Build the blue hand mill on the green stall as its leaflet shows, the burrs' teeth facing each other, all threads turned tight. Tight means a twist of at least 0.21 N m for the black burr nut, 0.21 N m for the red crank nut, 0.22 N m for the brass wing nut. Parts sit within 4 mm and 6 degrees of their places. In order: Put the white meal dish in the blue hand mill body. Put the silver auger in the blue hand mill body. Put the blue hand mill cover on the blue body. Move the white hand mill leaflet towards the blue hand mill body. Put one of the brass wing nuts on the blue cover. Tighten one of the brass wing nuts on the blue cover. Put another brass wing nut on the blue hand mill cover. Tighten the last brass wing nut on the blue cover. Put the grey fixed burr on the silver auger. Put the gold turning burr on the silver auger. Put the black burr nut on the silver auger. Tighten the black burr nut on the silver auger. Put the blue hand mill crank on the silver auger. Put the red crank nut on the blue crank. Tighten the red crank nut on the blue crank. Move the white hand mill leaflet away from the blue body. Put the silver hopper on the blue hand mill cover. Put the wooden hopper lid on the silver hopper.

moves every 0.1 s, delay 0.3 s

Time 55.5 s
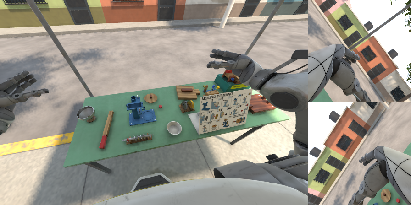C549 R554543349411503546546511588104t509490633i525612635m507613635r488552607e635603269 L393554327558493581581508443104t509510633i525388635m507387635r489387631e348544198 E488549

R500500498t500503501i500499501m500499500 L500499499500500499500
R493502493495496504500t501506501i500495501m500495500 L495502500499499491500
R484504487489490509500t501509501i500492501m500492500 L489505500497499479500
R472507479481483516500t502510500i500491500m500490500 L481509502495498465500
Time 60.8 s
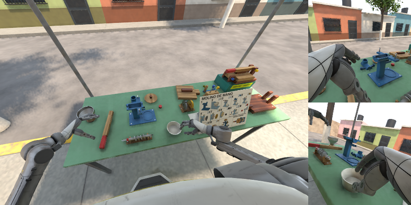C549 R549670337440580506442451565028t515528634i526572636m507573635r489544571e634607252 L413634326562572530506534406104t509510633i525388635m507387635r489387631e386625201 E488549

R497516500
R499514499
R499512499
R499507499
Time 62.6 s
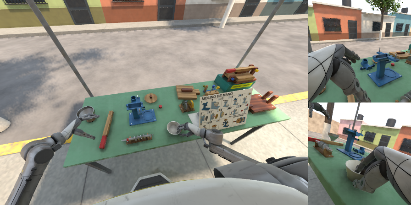C549 R546680338440580506442451565008t516536635i526559636m507561635r489544571e627615253 L413634326562572530506534406104t509510633i525388635m507387635r489387631e386625201 E488549

Rt501505500m500497500
Rt500504499i499499500m500498499
Rt501512495i499495498m499494496r500500498
R500494499t502519492i498491497m499490494r500500497
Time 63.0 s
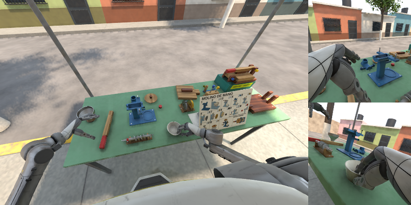C549 R546680338440580506442451565002t517540635i526560635m507557636r489544571e627615253 L413634326562572530506534406104t509510633i525388635m507387635r489387631e386625201 E488549

R500483499t502520492i498491497m499489494
R498474500t502519492r500500497
R495470502t501519492r500500497
R486470507t501519493r500500497
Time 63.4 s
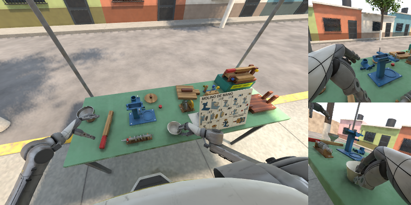C549 R546676338440580506442452566000t517543634i525558635m508556635r489544568e629613253 L413634326562572530506534406104t509510633i525388635m507387635r489387631e386625201 E488549

R472473515t501518493i498490496r500501497
R462476520t501518493r500501497
R460477521t501519493r500501497
R466480517t501519493r500501497
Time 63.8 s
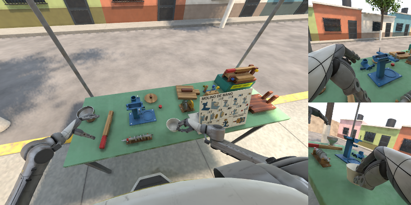C549 R538664342440580506442452566000t517543634i525558635m508556635r489545564e632608259 L413634326562572530506534406104t509510633i525388635m507387635r489387631e386625202 E488549

R477485511t501519493
R487491505t501519493r500501498
R495496501t501519493
R499498500t501519492
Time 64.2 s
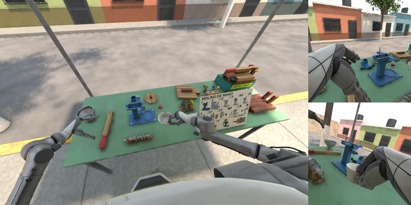C549 R526658348440580506442452566000t517543634i524558635m508556635r489546561e631607273 L413634326562572530506534406104t509510633i525388635m507387635r489387631e386625201 E488549

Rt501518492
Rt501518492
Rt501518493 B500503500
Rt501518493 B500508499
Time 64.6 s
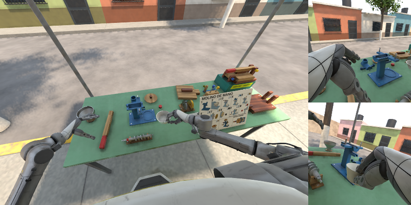C549 R524657349440580506442452566000t517543634i524558635m508556635r489546560e630607275 L413634326562572530506534406104t509510633i525388635m507387635r489387631e386625201 E488549

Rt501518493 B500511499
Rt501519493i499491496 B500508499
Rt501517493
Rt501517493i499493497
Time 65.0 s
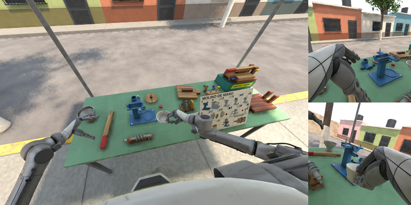C549 R524657349440580506442451565000t518545633i524556634m508554634r489546560e630607274 L413634326562572530506534406104t509510633i525388635m507387635r489387631e385625201 E488549

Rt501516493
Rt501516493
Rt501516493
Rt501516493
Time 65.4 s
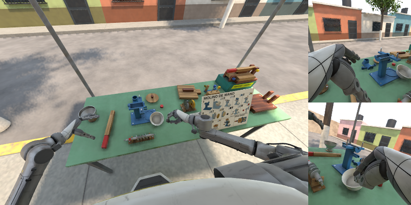C549 R524657349440580506442451565000t518547633i525556634m507553633r489546560e630607274 L413634326562572530506534406104t509510633i525388635m507387635r489387631e385625201 E488549

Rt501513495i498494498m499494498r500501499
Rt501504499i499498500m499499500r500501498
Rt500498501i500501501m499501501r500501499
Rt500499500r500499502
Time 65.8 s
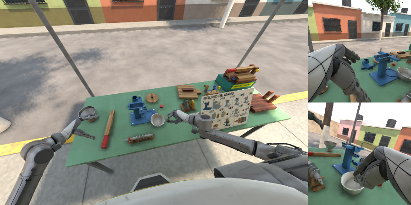C549 R525657349440580506442451565000t518547633i525557635m507553634r489547559e630607274 L413634326562572530506534406104t509510633i525388635m507387635r489387631e386625201 E488549

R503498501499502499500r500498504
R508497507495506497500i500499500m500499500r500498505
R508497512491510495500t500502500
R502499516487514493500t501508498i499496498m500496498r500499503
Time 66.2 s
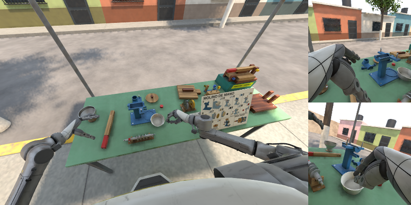C549 R525657349441580506443452566000t518545633i525558635m506554635r489546561e631606275 L413634326562572530506534406104t509510633i525388635m507387635r489387631e386625201 E488549

R491504518486517492500t500503500i500498499m500499499r500501499
R478509517487516492500t500501500r500500499
R467513513t500501500r501500500
R460515511505495501500r500499501
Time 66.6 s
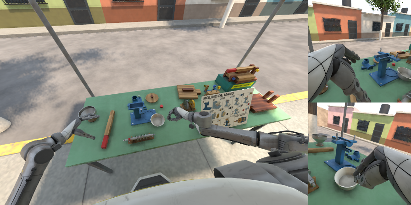C549 R525658356449586503454470583000t518546634i525557635m507553635r489545564e632595289 L413634326562572530506534406104t509510633i525388635m507387635r489387631e386625201 E488549

R458517510514484507500m500499500r500500501
R462517509517481509500r500500501
R470517510515484508500
R479515512510490505500
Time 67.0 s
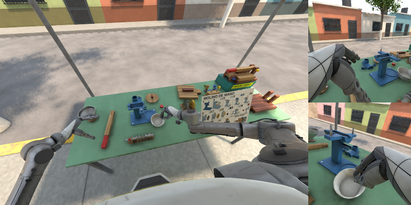C549 R508665362446584504449464578000t518545634i526557635m507554635r489545564e620605298 L413634326562572530506534406104t509510633i525388635m507387635r489387631e386625201 E488549

R486513514505495503500
R490511514
R493508510
R497503504
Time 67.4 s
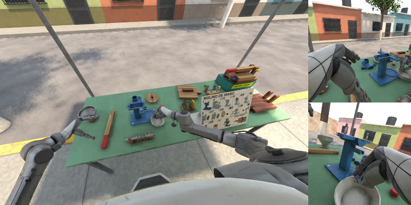C549 R499671367440580506442452566000t518545634i526557635m507554635r489545565e606620294 L413634326562572530506534406104t509510633i525388635m507387635r489387631e386625201 E488549

hold
hold
R500499500
hold
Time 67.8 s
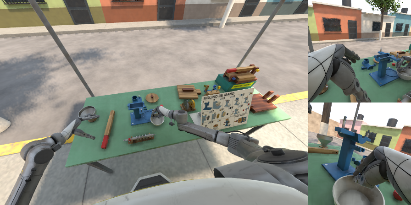C549 R497673370440580506442451565000t518545634i526557635m507553635r489545565e603622295 L413634326562572530506534406104t509510633i525388635m507387635r489387631e386625201 E488549

R500495500t500501500i500499500m500501500r500500501
R500486499t499495500i500505500m500508500r500499503
R504479497t498487501i500511501m500515501r500499505
R511479492t497484500i500514500m500517500r500499505
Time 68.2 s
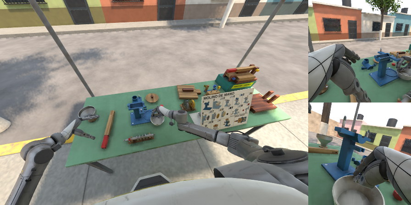C549 R497672370440580506442451565000t518545634i526557635m507553635r489545565e603622295 L413634326562572530506534406104t509510633i525388635m507387635r489387631e386625201 E488549

R520479486i500511500m500512500
R530478479499500500500m500506500
R536483475
R537495474499499499500
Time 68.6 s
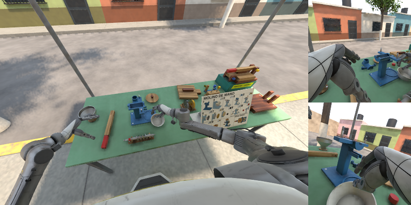C549 R503663366440580507442451566026t515530634i526571635m507571635r489543571e611616295 L413634325563572530506534406104t509510633i525388635m507387635r489387631e386625201 E488549

R531507478499499499500
R520514485
R511513492499500500500
R504507496
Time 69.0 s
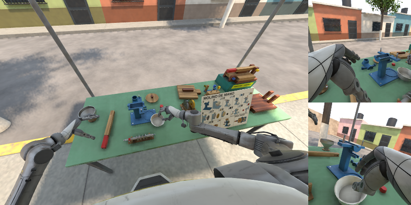C549 R517662357442581505441453566028t515529634i526572635m507572635r489543571e623610286 L413634326562572530506534406104t509510633i525388635m507387635r489387631e386625201 E488549

hold
hold
hold
R497507496505500501500
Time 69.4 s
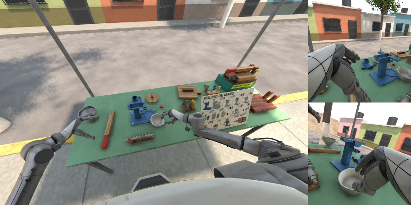C549 R519665355441581505441454566028t515529634i526572635m507572635r489543571e624611282 L413634326562572530506534406104t509510633i525388635m507387635r489387631e386625201 E488549

R495515494510499502500
R494521492511500503500e470540463
R493522494510500503500
R495521496507500502500
R497517499504500501500
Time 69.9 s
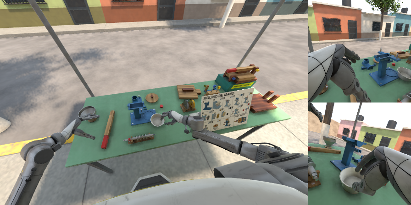C549 R517670354439578513442445560028t515529634i526572635m507572635r489543571e617622272 L413634326562572530506534406104t509510633i525388635m507387635r489387631e386625201 E488549

R498514501
R499512501
R500507501
hold
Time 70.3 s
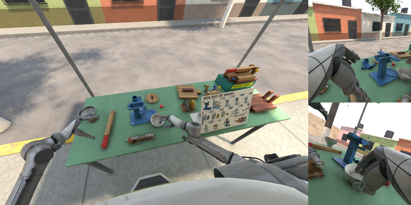C549 R515678354438576518443440556028t515529634i526572635m507572635r489543571e608630266 L413634326562572530506534406104t509510633i525388635m507387635r489387631e386625201 E488549

hold
hold
Rt501504500i500497500m500497500
Rt501505500i500495500m500495500
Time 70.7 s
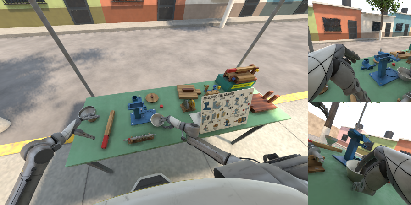C549 R515680354438576518443440556028t515529634i526572635m507572635r489543571e607630266 L413634326562572530506534406104t509510633i525388635m507387635r489387631e386625201 E488549

Rt501505500
Rt501504500i500495500m500495500
Rt501503500i500495500m500495500
Rt501503500i500495500m500495500
Rt501503500i500495500m500495500
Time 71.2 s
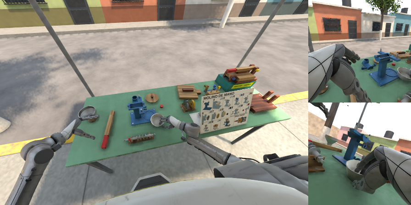C549 R515680354438576518443440556015t516535634i526566635m507566635r489543571e607630266 L413634326562572530506534406104t509510633i525388635m507387635r489387631e386625201 E488549

Rt501504500i500495500m500495500
Ri500495500m500495500
Rt501504500i500494500m500495500
Ri500499500m500496500
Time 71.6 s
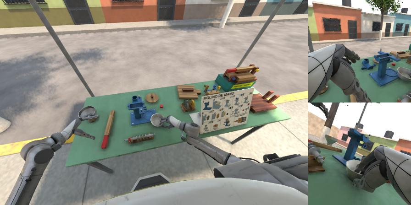C549 R515680354438576518443440556007t516538634i526561636m507561635r489543571e607630266 L413634326562572530506534406104t509510633i525388635m507387635r489387631e386625201 E488549

Rt501504500
Rt500505498i499495498m500498498
Rt501512496i498491497m500495497r500500497
Rt501513495i498490497m499493496
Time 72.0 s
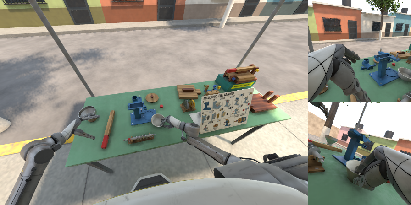C549 R515680354438576518443440556001t517540634i526558636m507557636r489543571e607630266 L413634326562572530506534406104t509510633i525388635m507387635r489387631e386625201 E488549

Rt501513495i498492497r500500497
Rt501514495i498492497m499493497r500500497
Rt501514495r500500497
R501494499t501514495r500500497
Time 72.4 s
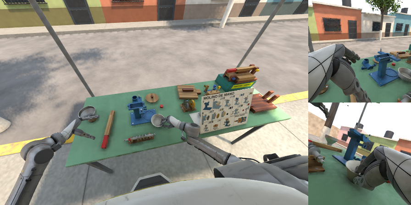C549 R515680354438576518443440557000t517542634i526556636m506556635r489544567e607630266 L413634326562572530506534406104t509510633i525388635m507387635r489387631e386625201 E488549

R501485499t501514495r500501497
R500477495499500500500t501514495r500501497
R499474488498500500500t501515495r500501497
R491478492495500499500t501517493i497491496m500492495
R479487506491500499500t501519493i497490496m499491495r500501498
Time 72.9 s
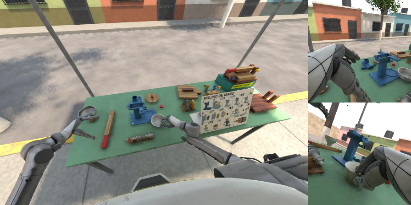C549 R515676354438576518443441557000t517542634i526556636m506556635r489544564e611628267 L413634326562572530506534406104t509510633i525388635m507387635r489387631e386625201 E488549

R472494523490500499500t501520492i497489495m499490494
R473500533492500499500t501519493r500502499
R478502533496500499500t501519493
R482504526499500499500t501519493i497489496
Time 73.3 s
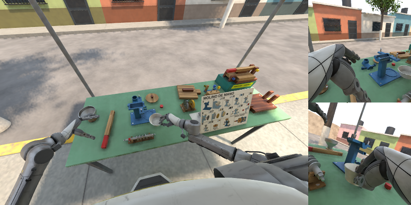C549 R509669354439579510442447562000t517542634i526556636m506556635r489545561e613621280 L413634326562572530506534406104t509510633i525388635m507387635r489387631e386625202 E488549

R486505518t501519492
R490506514t501519493
R493505510t501519492
R497502505t501519492
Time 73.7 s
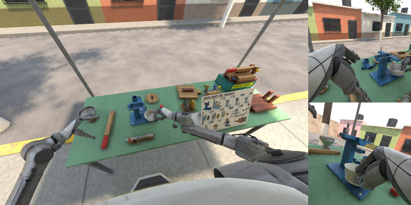C549 R500671366440580506442452565000t517542634i526556636m507556635r489547560e606621293 L413634325562572530506534406104t509510633i525388635m507387635r489387631e386625200 E488549

Rt501519492
Rt501519493
Rt501519493
Rt501519493
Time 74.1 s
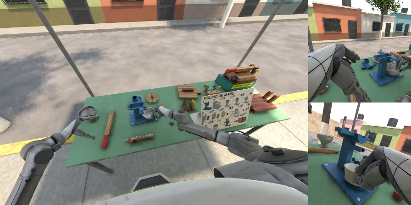C549 R497673370440580506442452565000t517542634i526556636m507556635r489547560e603622295 L413634325562572530506534406104t509510633i525388635m507387635r489387631e386625201 E488549

R500500499501500501500t501519493
R500503500503500505500t501519492
R500506501506500508500t501519492
R501508501506500507500t501519492
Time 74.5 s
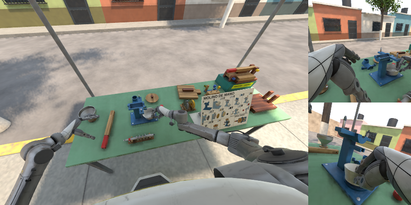C549 R497673370440580506442451565000t517542634i526556636m507556635r489547560e602622295 L413634326562572530506534406104t509510633i525388635m507387635r489387631e386625201 E488549

R501508500504500505500t501519493
R501508500t501519493
R501507499501501501500t501519493
Rt501519492
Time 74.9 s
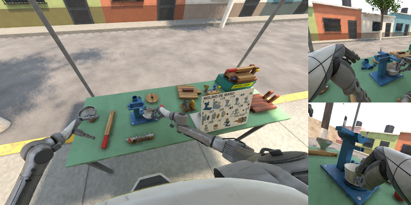C549 R497675371433574511446442561000t517542634i526556636m507556635r489547560e595631287 L413634326562572530506534406104t509510633i525388635m507387635r489387631e386625201 E488549

Rt501519492m499491495
Rt501519492
Rt501519492
Rt500515495i497492497m500493496
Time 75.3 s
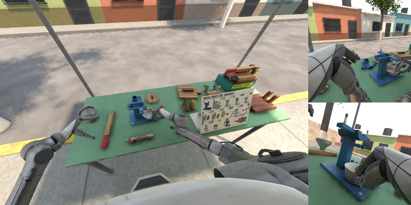C549 R497678371432573512448441561000t517542634i526556636m506556635r489547560e593632285 L413634326562572530506534406104t509510633i525388635m507387635r489387631e386625201 E488549

Rt500505499i499497499m500498499
Rt500499500i501500500m500501500
Ri501500500
Rt500499500i500501500m500501500
R500500499
Rt500498500i500504500m500503500
Rt499493499i500509499m500508499r500499503
Rt498489500i499513499m500511500r500497506
Rt498490500i499511499m500511500r500497507
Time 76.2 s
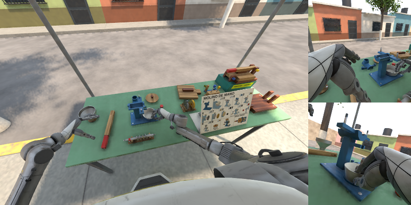C549 R497678371432573513448440561003t517539634i526559636m507558635r489547560e593632285 L413634326562572530506534406104t509510633i525388635m507387635r489387631e386625201 E488549

Rr500498507
Rt500499500i500502500r500499505
R501497499
R501488499
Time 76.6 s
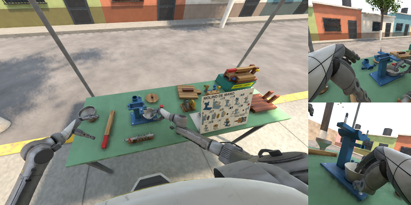C549 R497678371432573513448440561025t515529634i526571635m507570635r489544567e593632285 L413634326562572530506534406104t509510633i525388635m507387635r489387631e386625201 E488549

R503480498r500500501
R511479489
R520483480
R522489478
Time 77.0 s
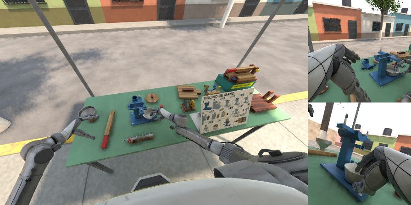C549 R498674371432573513447441561027t515529634i526572635m507572635r489543571e596630285 L413634326562572530506534406104t509510633i525388635m507387635r489387631e386625201 E488549

R518495482
R510499490
hold
hold
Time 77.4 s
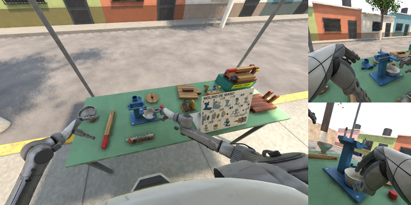C549 R505669364433573513447441561027t515529634i526572635m507572635r489543571e606627279 L413634326562572530506534406104t509510633i525388635m507387635r489387631e386625201 E488549

R500499499
hold
Li499500500m500507500r500502500
Li496500500m499528494r499521500
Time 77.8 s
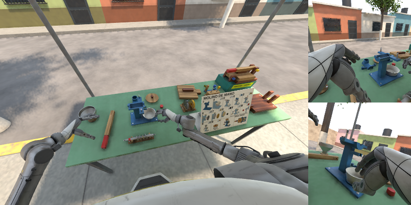C549 R506669362432573513448441561027t515529634i526572635m507572635r489543571e607627278 L413634326562572530506534406104t509510633i525388635m507387635r489387631e386625201 E488549

Li493500500m499554474r499555485
Li493500500m500555451r500563458
Lm501533458r501544444
Lm501511477r502515458
